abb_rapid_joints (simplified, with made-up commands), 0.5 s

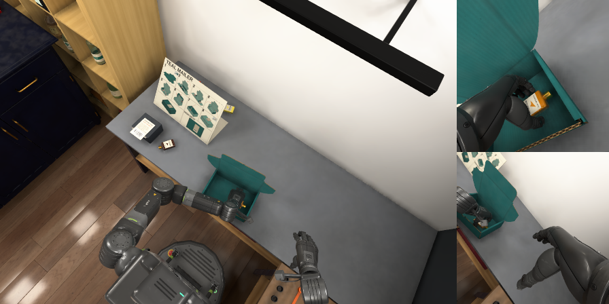R joints 60 74 -32 127 82 -78 24, 397 -274 334, 9 4 -99, 90 42 10, 96, tips 15 -12 123, 21 104 125, 4 106 125, -13 107 122, -28 104 103. L joints 53 17 -78 92 17 -85 82, 487 18 19, 0 0 -100, -99 -16 0, 60, tips 15 -9 125, 21 -84 125, 3 -84 125, -13 -85 121, -28 -87 109. Torso joints 334. Base. Camera 147 -43 1374, 36 18 -91, 61 -79 8
T_ROB_R: MoveAbsJ [59.6,74.0,-31.7,127.4,82.4,-78.1,24.4], v10, fine, tool0;
T_ROB_R: g_MoveTo 96.0;
T_ROB_R: Set_thumb [15.0,-12.2,123.0];
T_ROB_R: Set_index [21.3,104.2,124.8];
T_ROB_R: Set_middle [3.9,105.8,125.5];
T_ROB_R: Set_ring [-13.0,107.0,122.0];
T_ROB_R: Set_little [-27.7,103.7,102.6];
T_ROB_L: MoveAbsJ [53.0,16.8,-77.9,92.4,17.5,-85.1,82.2], v10, fine, tool0;
T_ROB_L: g_MoveTo 60.2;
T_ROB_L: Set_thumb [14.9,-9.1,124.5];
T_ROB_L: Set_index [20.9,-84.1,125.1];
T_ROB_L: Set_middle [3.5,-84.4,125.1];
T_ROB_L: Set_ring [-12.7,-84.9,121.3];
T_ROB_L: Set_little [-27.6,-87.4,109.3];
Set_torso [333.6];
Set_base [0.0,0.0,0.0];

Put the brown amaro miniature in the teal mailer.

T_ROB_R: MoveAbsJ [59.6,74.0,-31.7,127.4,82.3,-78.1,24.4], v10, fine, tool0;
T_ROB_R: Set_thumb [15.0,-12.4,123.3];
T_ROB_R: Set_index [21.3,105.7,125.0];
T_ROB_R: Set_middle [3.9,106.0,125.5];
T_ROB_R: Set_ring [-13.0,107.1,122.0];
T_ROB_R: Set_little [-27.9,104.8,102.3];
T_ROB_L: MoveAbsJ [59.1,19.0,-73.0,102.0,24.2,-96.4,80.3], v200, fine, tool0;
T_ROB_L: g_MoveTo 64.2;
T_ROB_L: Set_thumb [14.9,-6.9,124.5];
T_ROB_L: Set_index [20.9,-86.1,125.1];
T_ROB_L: Set_middle [4.5,-86.4,125.1];
T_ROB_L: Set_ring [-12.7,-86.9,121.3];
T_ROB_L: Set_little [-27.6,-89.4,109.3];
Set_base [0.2,-0.1,0.0];
